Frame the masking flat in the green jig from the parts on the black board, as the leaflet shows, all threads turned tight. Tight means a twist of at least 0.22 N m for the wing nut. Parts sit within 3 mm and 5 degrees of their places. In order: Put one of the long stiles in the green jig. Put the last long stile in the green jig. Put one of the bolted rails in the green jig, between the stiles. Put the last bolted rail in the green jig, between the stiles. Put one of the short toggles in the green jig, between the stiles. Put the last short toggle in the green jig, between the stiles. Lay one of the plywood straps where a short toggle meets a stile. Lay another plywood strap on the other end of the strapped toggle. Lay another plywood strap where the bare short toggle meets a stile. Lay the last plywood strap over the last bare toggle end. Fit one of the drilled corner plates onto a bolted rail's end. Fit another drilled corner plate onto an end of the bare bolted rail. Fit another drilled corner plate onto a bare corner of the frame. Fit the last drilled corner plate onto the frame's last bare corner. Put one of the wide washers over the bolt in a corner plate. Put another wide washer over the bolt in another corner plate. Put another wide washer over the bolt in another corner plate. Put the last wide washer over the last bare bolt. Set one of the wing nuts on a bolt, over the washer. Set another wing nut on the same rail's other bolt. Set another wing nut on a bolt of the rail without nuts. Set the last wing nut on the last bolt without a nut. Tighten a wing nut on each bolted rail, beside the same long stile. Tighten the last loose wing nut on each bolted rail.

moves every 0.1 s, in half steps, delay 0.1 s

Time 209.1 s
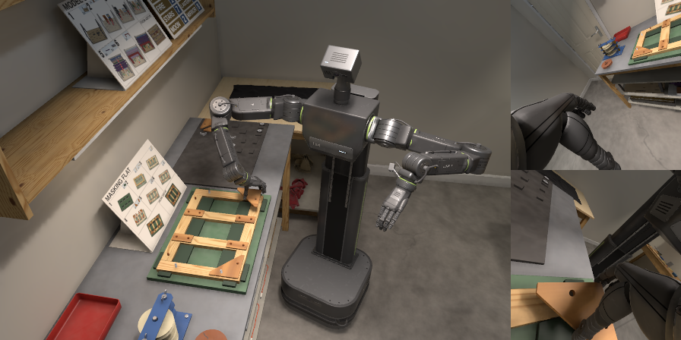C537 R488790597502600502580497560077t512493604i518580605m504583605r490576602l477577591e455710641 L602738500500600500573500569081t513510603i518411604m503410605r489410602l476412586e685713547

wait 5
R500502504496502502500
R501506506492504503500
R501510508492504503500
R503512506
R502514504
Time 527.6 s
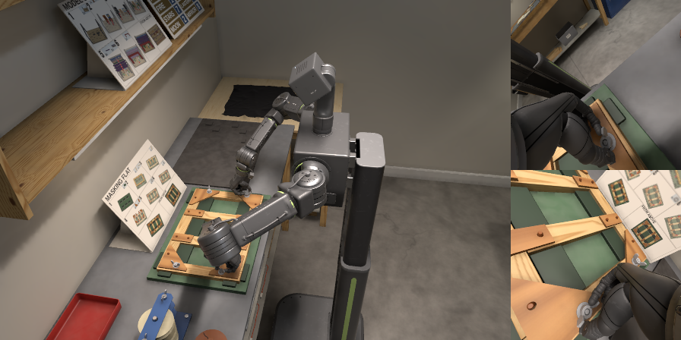C537 R475796602535594501406535498014t509504603i517532593m504529564r492528556l484529550e527714655 L464796494467594509409465523015t511497605i517468594m504471564r493472557l483471551e470703441

R510500519500598502500t507501501i500500502 L490498485498598500500
R505500508500540502500t508502501i500501502 L498498496498540500500
R500498496500478500500t507503501 L505496506498478500500
R494492482500420500500t506505501i500501500 L512492515500420502500
R493486475500380500500t503506501i500500499 L512488523500380502500t502498500i501498503e509510489
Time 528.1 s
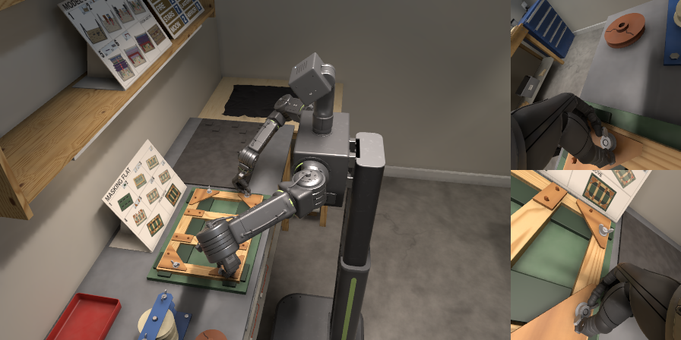C537 R476796605530594483419534547015t515503605i517532596m504529564r492528556l484529550e529716655 L463796492477594524434466567014t511497605i516470592m504471564r493472557l483471551e469702442

R495482470500360500500t499505499i500500498 L511484527500360500500t504497499i501498502
R501480468500352500500t493502499e478468502 L505482530500350500500t503499500
R507480469500348500500t494498499e474466501 L497480530502348500500
R515482470498348500500t497496499e472466499 L491482529502346500500
R519484474498348500500t500496500e469470495 L484486526502346500500
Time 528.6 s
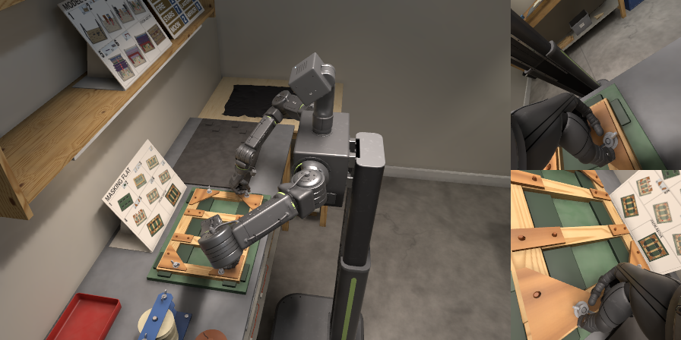C537 R475793601532594514414535464010t513508605i517532594m504529564r492528556l484529550e526711655 L464793496466594495407465487013t513495604i517468594m504471564r493472557l483471551e472704439

R524490479498348500500 L480490522502346500500
R529494485498346500500 L476494517502348500500
R531496491498346500500 L473498511502348502500
R532498497498346498500 L472498505502348502500e524510476
R532498501500346498500 L472498499502346502500e524512478
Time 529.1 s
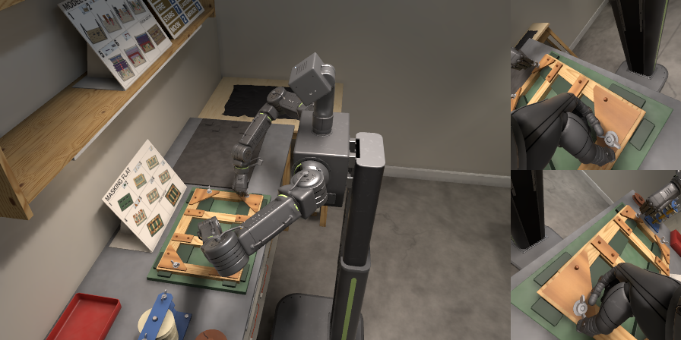C537 R479791598503594535491535407014t512504605i517532594m504529564r492528556l484529550e520707654 L460791500488594467467465412013t513495605i517468594m504471564r493472557l483471551e476705434

R531498509500348498500 L473498493502346502500e524512478
R529498513500352498500 L473498487502352502500
R522500516500378498500e475486488 L479498486502378504500
R515500513500410498500e479488490 L485498489500410504500
R509500507500448498500e487496493 L493500493500448502500
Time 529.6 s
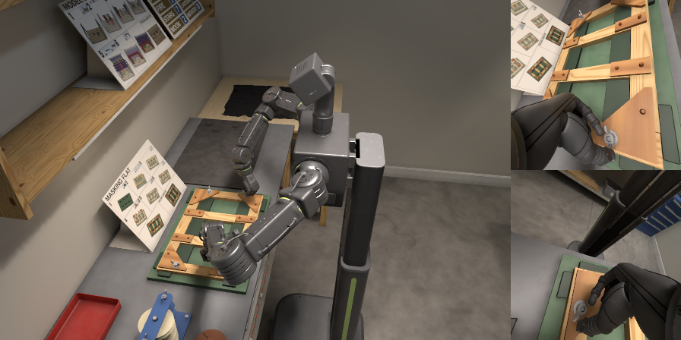C537 R483791599471594520576535445014t512504605i517532594m504529564r492528556l484529550e515705652 L456791499522594473558465427013t513495605i517468594m504471564r493472557l483471551e481708429

Re491498495
L500500498500492502500
L502498500
hold
L502498500500500500500
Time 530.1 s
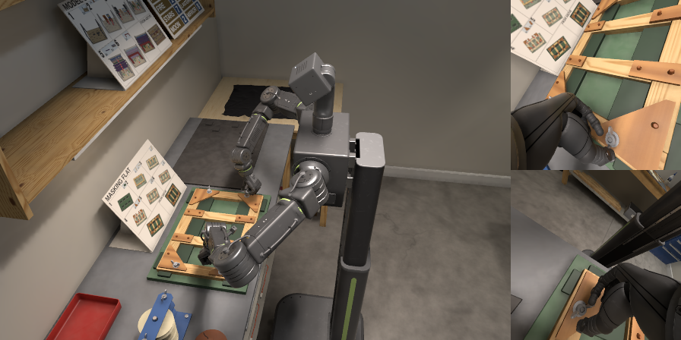C537 R484791600468594513586534463014t512504605i517532594m504529564r492528556l484529550e513704651 L455791498527594479574466442013t513495605i517468594m504471564r493472557l483471551e482709429

hold
R502498500
hold
R502508500 L504510502500502500500
R502526500502506500500 L504526502500506500500
R502534496502522500500 L506534503500522500500
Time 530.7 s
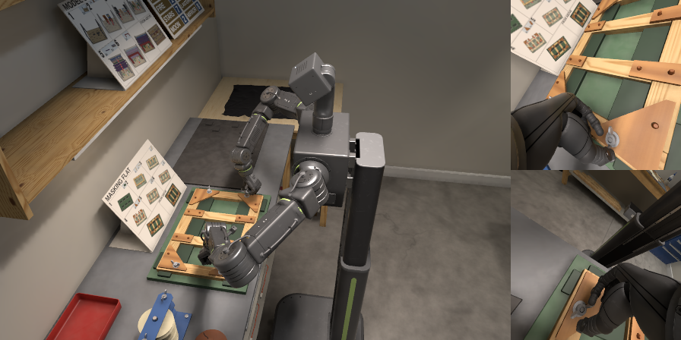C537 R484792600468594513586534463014t512504605i517532594m504529564r492528556l484529550e513704651 L455792498527594479574466442013t513495605i517468594m504471564r493472557l483471551e482709429

R497526490502548500500 L509526507500546500500
R491512487500578500500 L513512511500578500500
R486502485500608502500 L520502514500608500500
R480500486500630502500i500499500e521508512 L527500513500630500500t499500500i500500501e470476525
R477500488498640502500t501500500e523508512 L531500509502640500500t498500500e469474527
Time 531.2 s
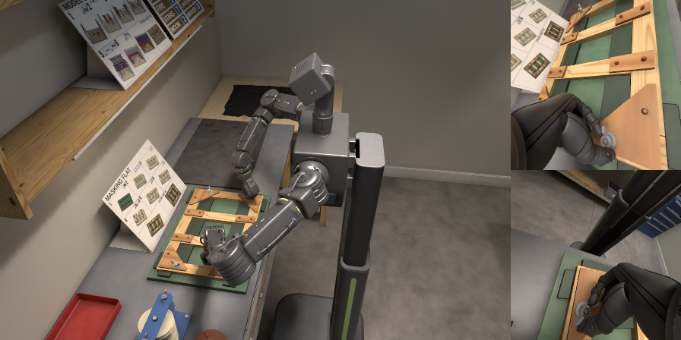C537 R483796598476594525567535434014t512504604i517533594m504529564r492528556l484529550e514708650 L456796499517594470547465419013t514496605i517468593m504471564r493472557l483471551e479710431

R473500493498644500500t503501500i500498501e525506512 L530500503502644500500i500499502e467476529
R472498499498646500500t504500500e527508513 L532500497502646500500t499500500i500499501
R472498505498646502500t505499500i500498500 L531500491502646500500
R473498511498646502500t506499500 L529500485500646500500t501499500i500500499
R478500516500646502500 L524500479500646500500i500501498
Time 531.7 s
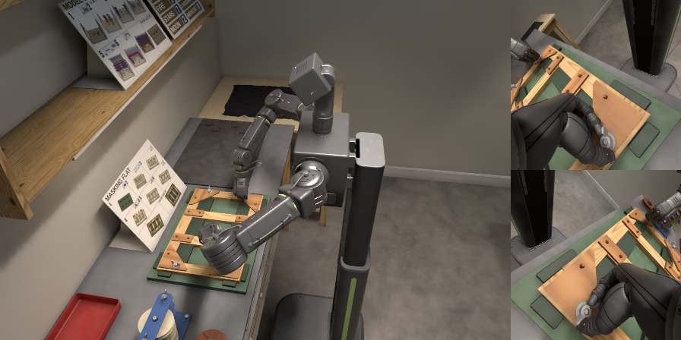C537 R479796598508594534480535409014t513504604i517531595m504529564r492528556l484529550e519709653 L461796500484594470457466417014t512496605i517467595m504471564r493472557l483471551e474705436

R482498522500646502500 L520498476500648498500t501500500i500502498e479490528
R486498525500646502500 L515498472500648498500t499501500i500503497e480486524
R491498529500648502500 L509498471500646498500t498501500e479484528
R497500530500648502500 L503498470500646500500t496500500i500504497e482484524
R503500530502648502500 L495498470500646500500t495498500e482480524
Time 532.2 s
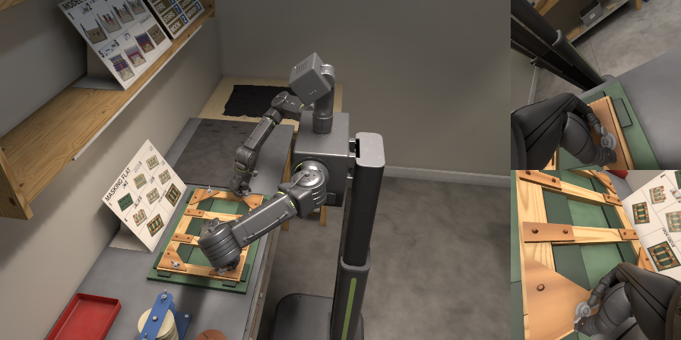C537 R475796601534593510411535470014t515503604i517531595m504529564r492528556l484529550e526713655 L464796496466594498406466495015t514497605i517468593m504471564r493472557l483471551e470703441

R507498527502636502500 L491498475498636500500t495497500i500503499
R510498521502616502500 L490498479498616500500
R507498511502570502500t496502500i500502499 L493498489498570500500
R502498502502508502500t494504500i500504500 L502498500500510500500t502499500i500497502
R497494488502446500500t492505500i501506501 L509496509500448502500t504498500i500495503
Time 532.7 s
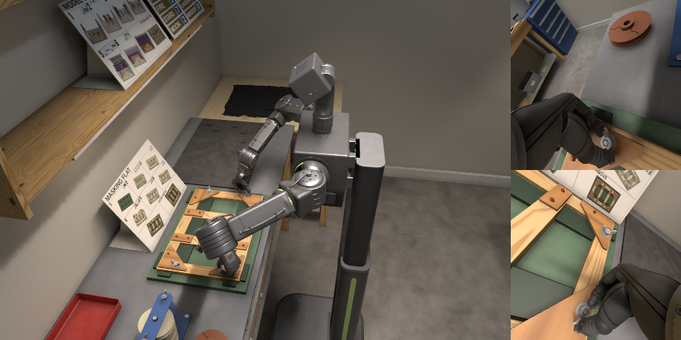C537 R476796605529594481420535549015t515503604i517531594m504529564r492528556l484529550e529717655 L463796492477594525435466569013t511497605i517470593m504471564r493472557l483471551e468700444

R494490480502398500500t496504500i500502500e488476505 L512490519500398502500t505497499
R495484472502368500500t501500500i500498499 L511486525500368500500t503499499i500499500
R499482470500354500500t504498500i500497499 L507482529500354500500t499501500i500502499e514506479
R505480469500348500500 L501482530500348500500e514502479
R511480471498348500500i500499500 L495480531500346500500
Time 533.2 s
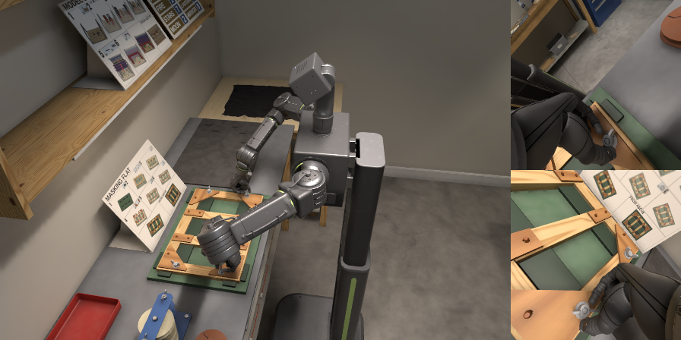C537 R475794602535594503407535493012t510506604i517533594m504529564r492528556l484529550e527714655 L464794495466594506408466518013t515494604i517467595m504471564r493472557l483471551e470702441

R518482474498348500500t501499500 L489484527502346500500t498500500
R522486476498348500500 L482488524502348500500t499500500
R526492481498346500500 L478492518502348502500e521506474
R531496487498346500500 L475496515502348502500e520504476
R533498493498346498500 L473498509502346502500
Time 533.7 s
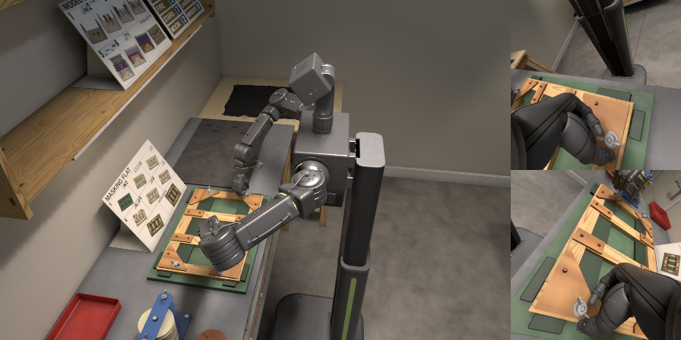C537 R478792598514594532462535415014t512504604i517532594m504529564r492528556l484529550e522709654 L462792499479594472441465427013t513495604i517468594m504471564r493472557l483471551e473703436

R534498501500346498500e464486485 L470498503502346502500
R533498507500346498500e466488485 L469498495502346502500
R529498513500346498500e466484485 L473498489502348502500
R526498516500364498500 L477500486502364504500
R520498514500394498500 L483498488502394504500
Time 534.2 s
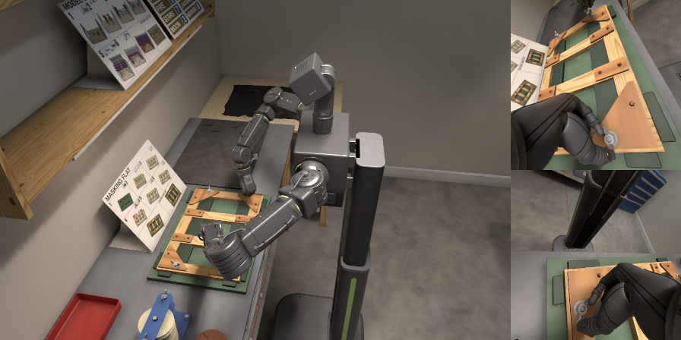C537 R483791598478594527557535426014t512504604i517532594m504529564r492528556l484529550e516706652 L457792499514593467536464414013t513496604i517468594m504471564r493472557l483471551e478705431

R513498511500430498500 L489498491502430504500
R507500505502462498500 L495498494500462502500
hold
hold
hold
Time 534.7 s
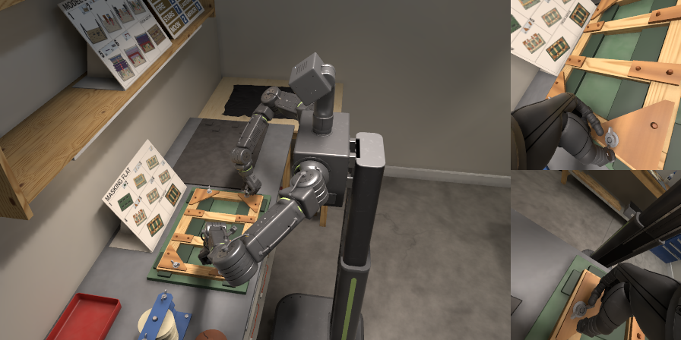C537 R484791600468594514586534463014t512504604i517532594m504529564r492528556l484529550e514705651 L455791498527594479574466442013t513496604i517468594m504471564r493472557l483471551e481708429

R502498500500500500500
hold
R504502500 L502502500
R502518500500504500500 L502518500500504500500
R502534498498512500500 L504532502500512500500
R497532492498534500500 L507532505500536500500
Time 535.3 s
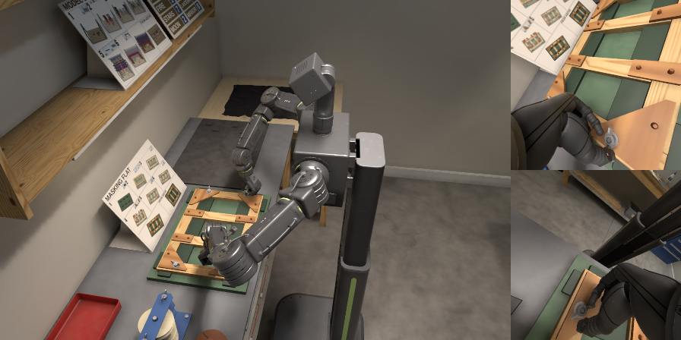C537 R484793600469594514586534463014t512504604i517532594m504529564r492528556l484529550e514705651 L455793498527594479573466442013t513496604i517468594m504471564r493472557l483471551e481709429

R495518488500560500500 L511520509500562500500
R488506485500594502500 L517506512502594502500e478482518
R482500486500620502500 L523500514502620500500
R479500486500636502500t501500500e521504512 L529498511502636500500
R473500491498644500500t503500500 L531500507500644500500i500500499
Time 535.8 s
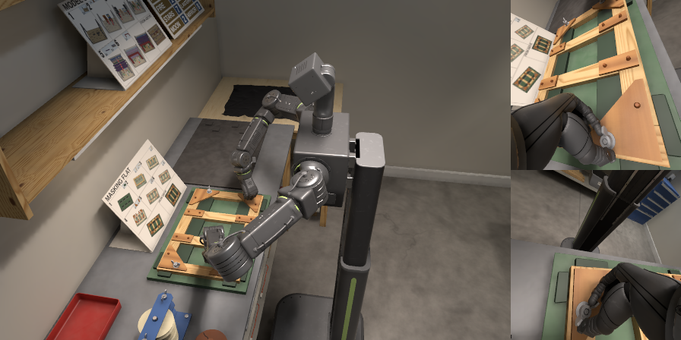C537 R482796598480594529553535423014t511504604i517532594m504529564r492528556l484529550e515709651 L457796500511594468531466411014t513496604i517468594m504471564r493472557l483471551e478708432

R472500497498646500500t504501500 L532500501500646500500i500501498
R472500503498646500500t505501501i500499501 L532500495500646500500
R475498509498646502500 L529498489502646500500
R477498514500646502500t503502501i500499501 L526498483502646500500i499503499e479488526
R480500520500646502500 L522498478500646498500t499499500e479490528
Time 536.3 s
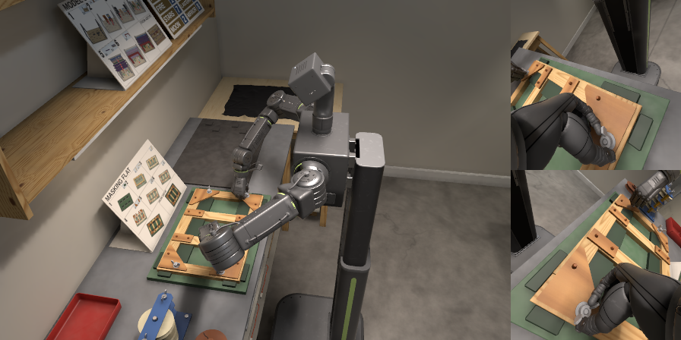C537 R477796598515594532462535414014t514504605i517532595m504529564r492528556l484529550e521711653 L462797499478594474441466427014t513496604i517467594m504471564r493472557l483471551e472704438

R484500524500646502500 L518498474500646498500t498499500i499504499e484494522
R488500525500648502500t498500499i500500498 L511498471498648500500t497499500e491506515
R495500529500648502500t497499498i500502499 L505498469500648500500t496499500i500503498e491502515
R501500528500648502500t496498498i500503499 L497500470500646500500i500502497e488492517
R505498530502644502500i500502499 L493498473498642500500t496497500i500500498e486486520
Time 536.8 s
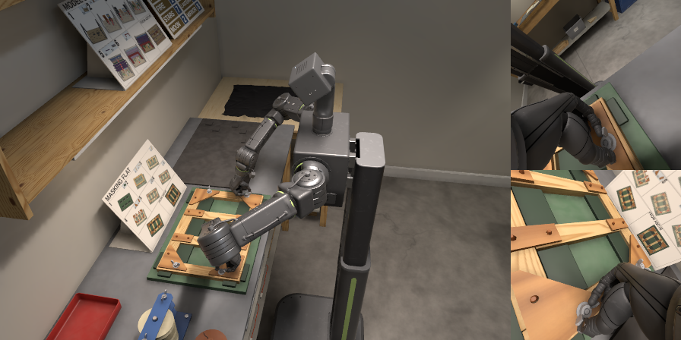C537 R475796602535594504407535489014t510505604i517532594m504529564r492528556l484529550e527715655 L464797495466594506407466514014t512497605i516470594m504471564r493472557l483471551e470703441

R509498525502626502500t502497500 L490498477498626500500e486480518
R508498519502598502500t506498501i500499500 L490498483498598500500
R505498508502538502500 L497498494498540500500t502498500i500498503
R500498496500478502500t503503502i500497501 L504496504498480502500t504499500i500497504
R494492484500420500500t503506501i500496500e492484503 L512492515500420502500t505499499i500496504
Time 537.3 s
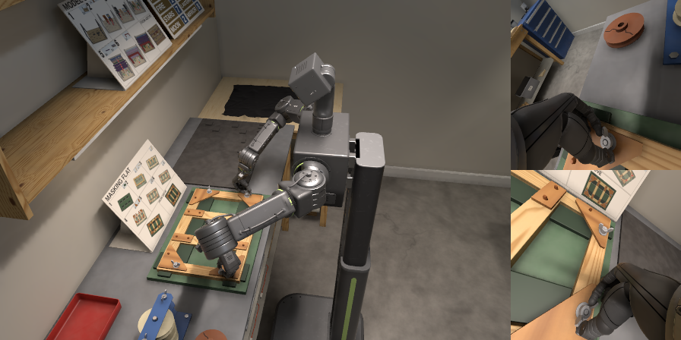C537 R476796605529594482421534550017t512502604i517533593m504529564r492528556l484529550e530718654 L463796492478594525436466569013t512496605i517468594m504471564r493472557l483471551e468700444

R493488475500382500500t502508501i500497500e486472505 L512488521500380502500i500499500
R497482470500360500500t500503500i499500500 L509484527500360500500t499500500i500501498
R501482468500350500500t499499499i500502500 L503482530500352500500i500502498
R509480469500348500500t498496499 L497482530502348500500t497501501e518508476
R515482470498346500500 L493482527502346500500e518502476
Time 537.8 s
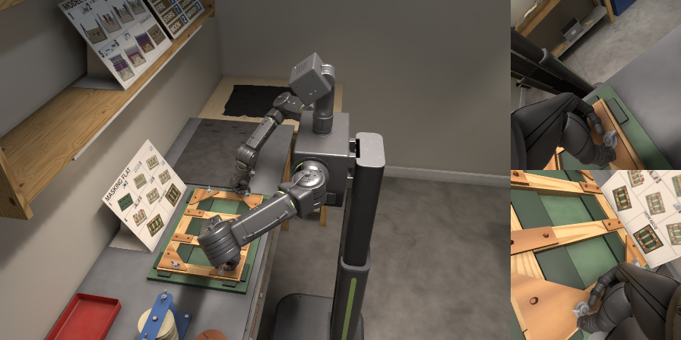C537 R475794601534594511410535473011t514507605i516531594m504529564r492528556l484529550e527714655 L464794496466594499406466498013t514495604i517467594m504471564r493472557l483471551e470702441

R520484476498346500500 L486486525502346500500
R524488479498348500500 L480490522502346500500
R529494485498348500500 L476494517502348500500
R531496489498348498500e465484487 L473496511502348502500
R532498497498346498500e464486485 L470498505502348502500
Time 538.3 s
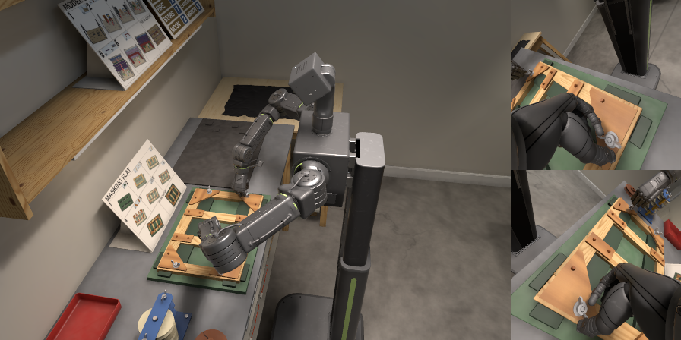C537 R479792598506594535481535408014t512504604i517532594m504529564r492528556l484529550e522709654 L461792500485594469458465416014t513496605i517468594m504471564r493472557l483471551e474704436

R532498503498346498500e466488485 L472500497502346502500
R531498509500346498500e468492485 L471498493502346502500
R527498513500352498500e473490489 L475498486502352502500
R523500514500378498500e477494488 L479498486500378502500
R515500513500410498500e483494492 L487498487500410504500
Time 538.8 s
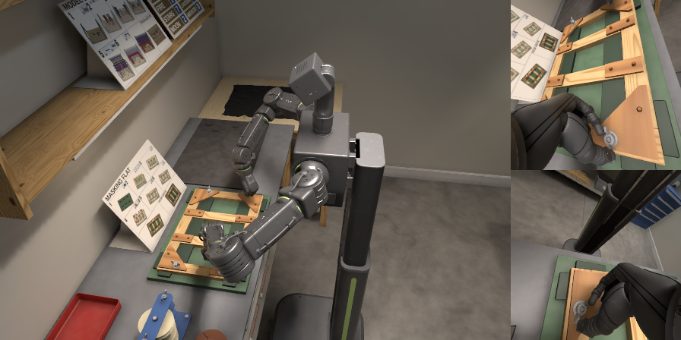C537 R483791599473594522571535438014t512504604i517532594m504529564r492528556l484529550e517707652 L456792499520594471552465422014t513496605i517468594m504471564r493472557l483471551e479707431

R509500507500448498500 L493500493500448504500
L498500496
hold
L502498500500498500500
L502498500
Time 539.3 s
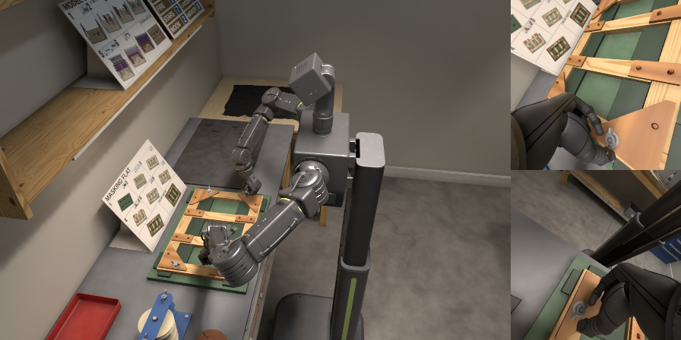C537 R484792600468594513586534463014t512504604i517532594m504529564r492528556l484529550e515706651 L455792498527594479574466442014t513496605i517468594m504471564r493472557l483471551e481709429

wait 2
R504516500502504500500
R502532498502510500500
R499532494502534500500
R495520490500560500500
R489506487500594500500
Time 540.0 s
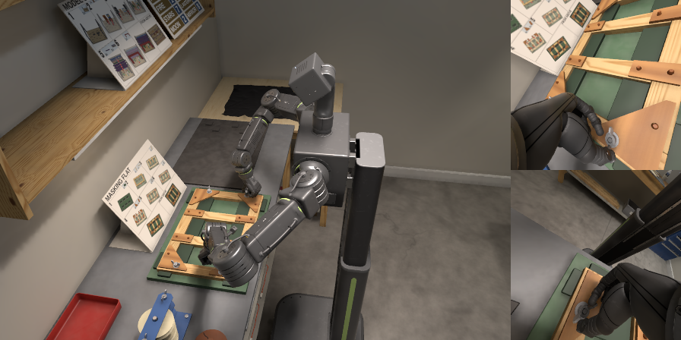C537 R484795599470594516584534458014t512504604i517532594m504529564r492528556l484529550e514708650 L455792498527594479574466442014t513496605i517468594m504471564r493472557l483471551e481709429

R482502486500618500500e517508508
R477500486500634502500t503501501i500501501e519504510
R473500491498640502500t505502501i500501502
R472500497498644502500t506502501
R472500501498642502500t506503501i500501502
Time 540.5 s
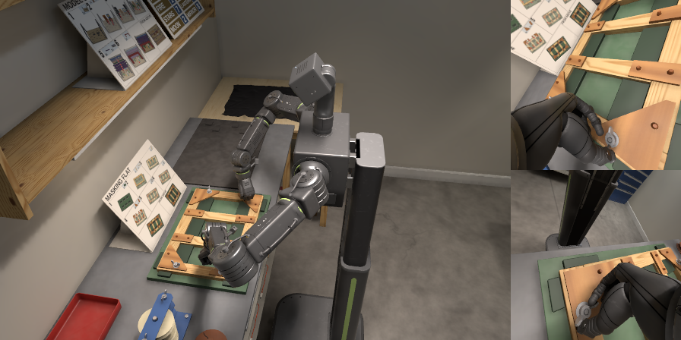C537 R481796597490594534529535411014t512504605i517532594m504529564r492528556l484529550e517710652 L455792498527594479574466442014t513496605i517468594m504471564r493472557l483471551e481709429

R477500506498630502500
R481500508498614502500
R487500509498592502500
R491500509498574502500
R493500509500566502500e510504503
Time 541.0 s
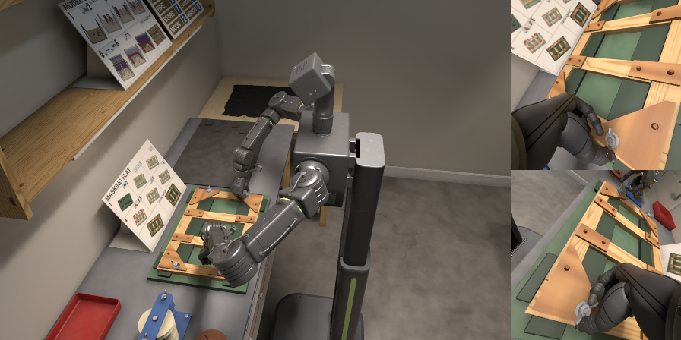C537 R477796598519594529450535421014t514504605i517533596m504529564r492528556l484529550e523712654 L455792498527594479574466442014t513496605i517468594m504471564r493472557l483471551e481709429

R493500509500564502500
R495500511500566500500t499500499i499498497
R495500511500566500500t498498499
R495500513500566500500t499498499
R495500515500566502500t503497499i499496495
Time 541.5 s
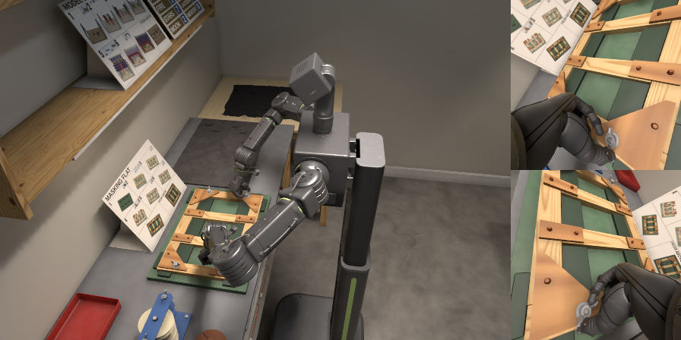C537 R476796600530594517420535452015t509504604i517533595m504529564r492528556l484529550e526714654 L455792498527594479574466442014t513496605i517468594m504471564r493472557l483471551e481709429

R498500516500566502500t507495499i499495495
R500498516500568502500t512496499i499494494
R502498516502568500500
R504498516502568500500t506504502i500499501
R506498516502566500500t510507502
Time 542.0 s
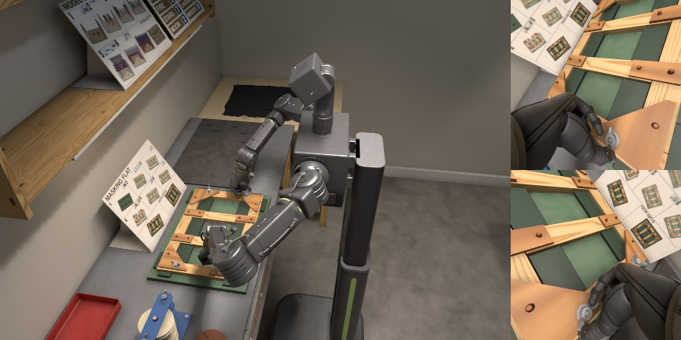C537 R475797602534594502406534493017t509501603i517532593m504529564r492528556l484529550e528716655 L455792498527594479574466442014t513496605i517468594m504471564r493472557l483471551e481708429

R506498516500564502500e502506498
R505500514500554500500i500497500
R505500512500540500500i500496498
R505500510502530500500i500495496
R507500509502524500500
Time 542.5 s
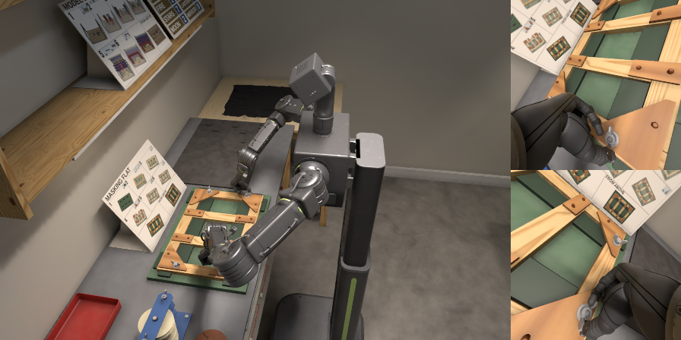C537 R475796604532594488411534531015t506503604i517533596m504529564r492528556l484529550e529717654 L455792498527594479574466442014t513496605i517468594m504471564r493472557l483471551e481709429

R507500509502524500500
R502498500500496500500
hold
hold
hold
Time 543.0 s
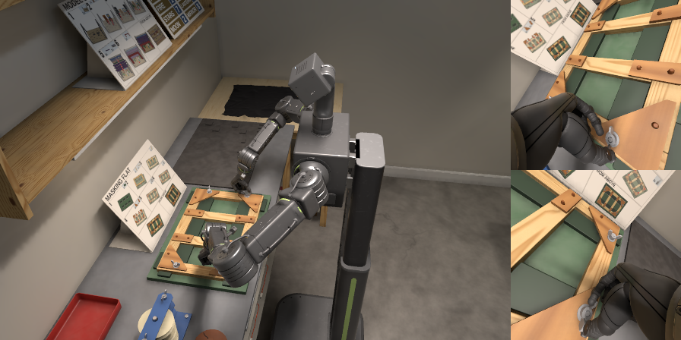C537 R475796604531594486414534537015t506503604i517533595m504529564r492528556l484529550e530718654 L455792498527594479574466442014t513496605i517468594m504471564r493472557l483471551e481709429

hold
L502518500500504500500
L504534502500512500500
L507532505500534500500
L511520509500562500500
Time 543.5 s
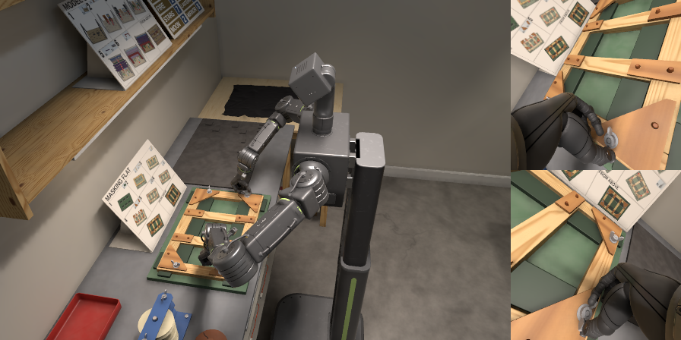C537 R475796604531594486413534535015t506503604i517533595m504529564r492528556l484529550e530718654 L455794498527594478573466440014t513496605i517468594m504471564r493472557l483471551e481710430

L518506514500596500500
L523500514500622500500e470472523
L529500511500638500500t499499499
L531500507502644500500i500500499
L532498499502646500500
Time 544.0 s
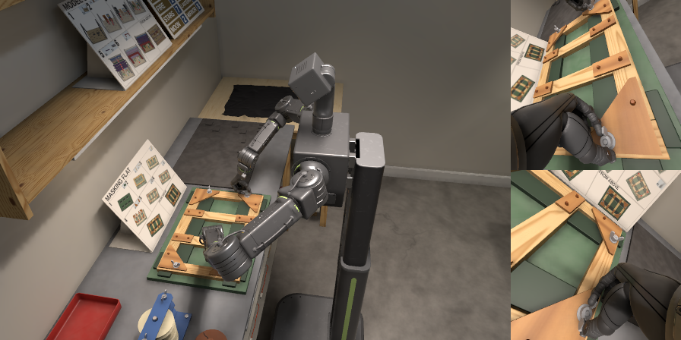C537 R475796604531594486413534535015t507503604i517533595m504529564r492528556l484529550e530718654 L458796500508594466521465409014t513496605i517468594m504471564r493472557l483471551e477707434

L531498493502646500500
L527498489500636500500t498499500i500501500
L523498488500620500500e480490524
L519498488500594500500t497499501i500502501
L513498489500574498500t497497501
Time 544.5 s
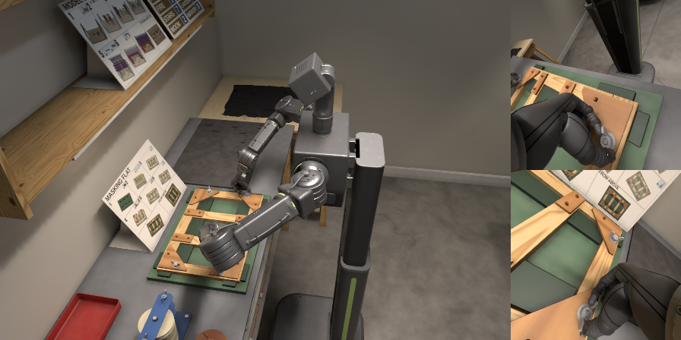C537 R475796604531594486413534535015t507503604i517533595m504529564r492528556l484529550e530718654 L462797499476594475436465431014t513496604i517468594m504471564r493472557l483471551e472704438

L511500489500564498500t497495501
L509500489500562500500t496495500
L507500487500562500500t497496500i500500499
L507500487500564500500
L505500485500564500500e489494515
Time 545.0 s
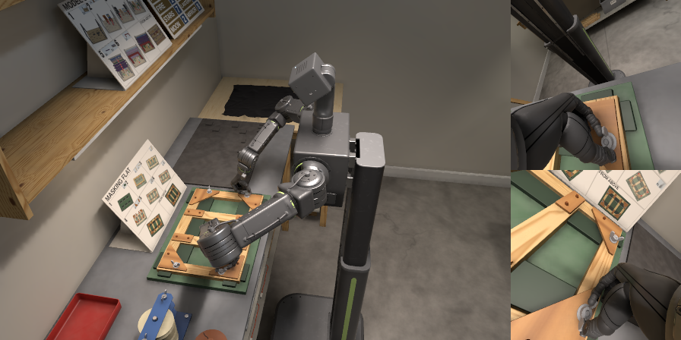C537 R475796604531594486413534535015t507503604i517533595m504529564r492528556l484529550e529718654 L464796497468594490411466470014t514496605i517469595m504471564r493472557l483471551e471703440

L505500485498564500500e493496509
L502500484498564500500e498506504
L502500484498564500500t496499499i500500499
L500500484500564500500t493499499
L498500484500564500500t489500498i500501498
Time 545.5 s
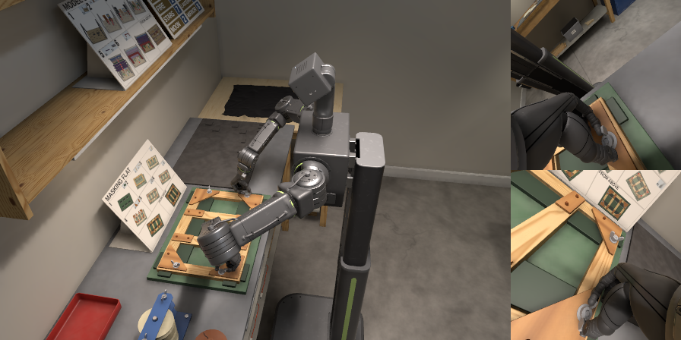C537 R475796604531594486413534535015t507503604i517533595m504529564r492528556l484529550e529718654 L464796495466594505407466512015t516496605i517468594m504471564r493472557l483471551e470703441

L496500484500564500500t485499498i499502499
L496500484500566500500t481498498
L494498484500566502500t478495497i499503499
L493498487500562502500
R502498500500500500500 L502500502500492500500
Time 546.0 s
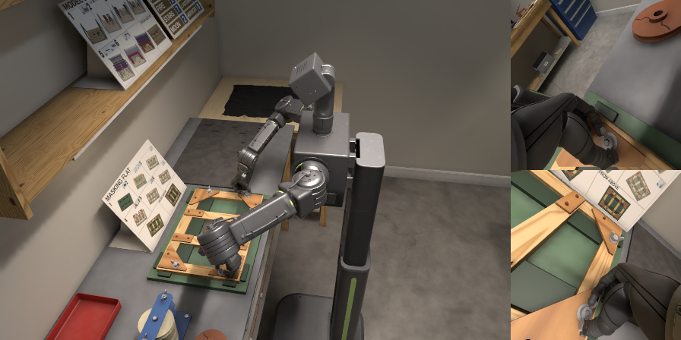C537 R475796604531594486413534535015t507503604i517533595m504529564r492528556l484529550e529718654 L464797493472594519421466552017t516499604i516469593m504471564r493472557l483471551e469703442

Lt497496501i501498501
Lt494493501
Lt495490501i501496501
Lt495489501i500496502
L504500500t497489500i500496502
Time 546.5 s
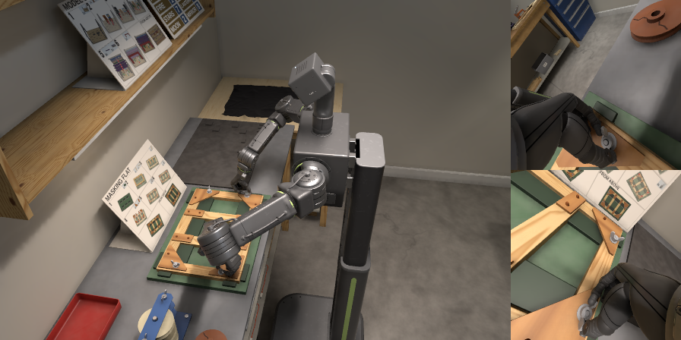C537 R475796604531594486413534534015t507503604i517533595m504529564r492528556l484529550e530718654 L464797493472594519419466549014t514497605i517468593m504471564r493472557l483471551e470703442

L504500498498506502500t498490500i500498503
L504498498498512502500
R502498500 L504498498498518502500t498503499i500506498
L502498496498520500500t496504499i499508495
Lt493504498i499510493
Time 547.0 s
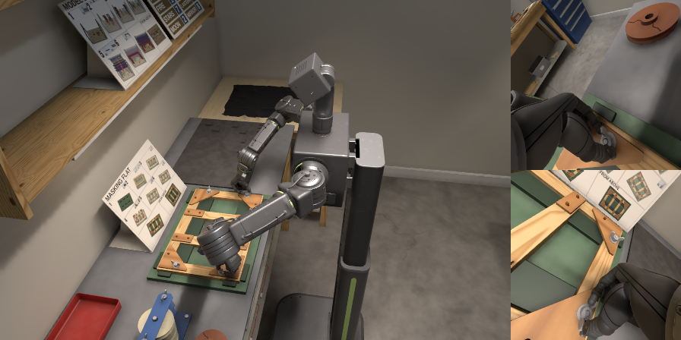C537 R475796604531594486413534534015t507503604i517533595m504529564r492528556l484529550e530718654 L464797493472594520423466554014t516495605i517466596m504471564r493472557l483471551e470703442

Lt490502498i498510492
Lt486501498i498508493
L500498502500502502500t484499498i499506494
hold
hold
Lt497499500i500498501
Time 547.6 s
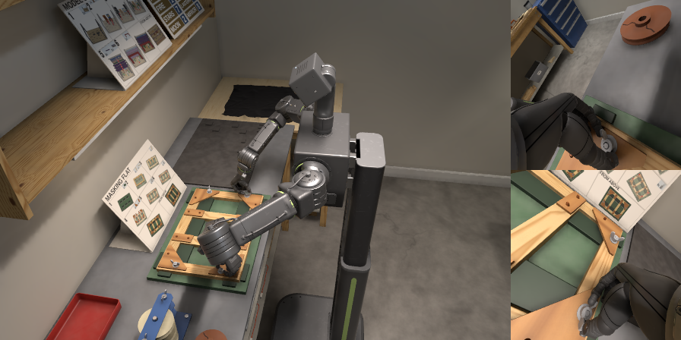C537 R475796604531594486413534534015t507503604i517533595m504529564r492528556l484529550e529718654 L464797492473594521425466557018t515501603i516470593m504471564r493472557l483471551e469703442

Lt496499500i500496501
R500500498500480500500 L503498506500480500500i501495501
R499500492502444500500 L505500514498444500500t496499501e498502502
R498500484502404500500 L508500519500404500500t498498501i500500499
R502498476502374500500t507506501i500499499 L507498525500374502500t500497501i500502500
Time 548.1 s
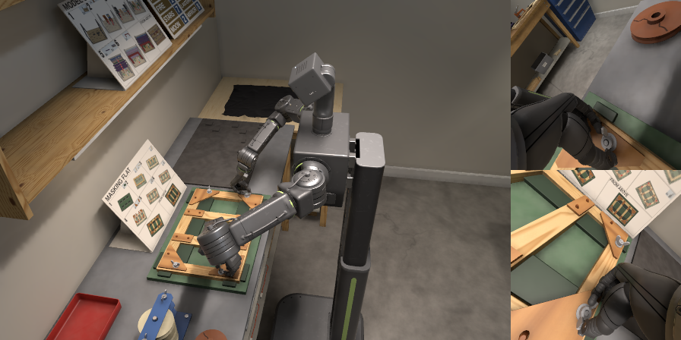C537 R475796603534594492408534519016t511503604i517533595m504529564r492528556l484529550e529718654 L464797494470594516417466544019t513500604i517465594m504471564r493472557l483471551e469703442

R505494471500360500500t505505501i500499498 L503494528500358500500t502497500i500503499
R507490473500376502500t502504500e476476500 L500490524500376500500t501498500e515508484
R506490483500420502500t500502500i500501500 L499490514500418500500
Ri500501501 Li500501500
hold
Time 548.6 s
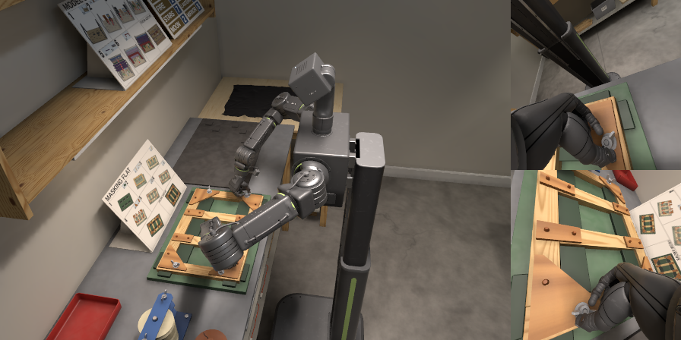C537 R476795600528594519422534448010t516508605i517531593m504529564r492528556l484529550e526714655 L464795497467594488411465471014t514496604i517467594m504471564r493472557l483471551e472705439

Rt499500500 L502498502502498500500
hold
hold
hold
R507486491500460500500 L497486506500460500500
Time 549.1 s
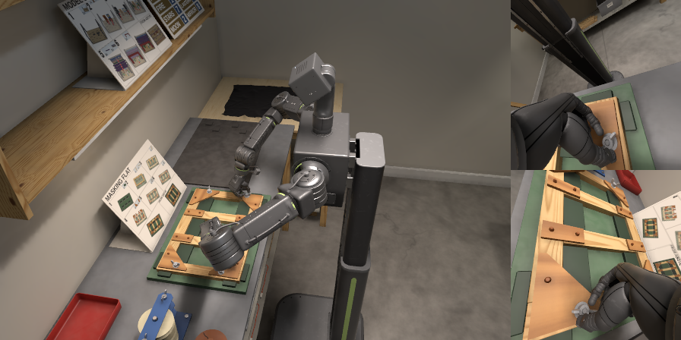C537 R476795600528594520423534446010t515508605i517532594m504529564r492528556l484529550e526713655 L464795498468594488411466469014t514496604i517468594m504471564r493472557l483471551e472705439

R513472487500426500500 L491474511500426500500
R513470487500424500500 L491470511500424500500
R509476491500450500500 L495476507502450500500
R506486495500476500500 L500486502500476500500
hold
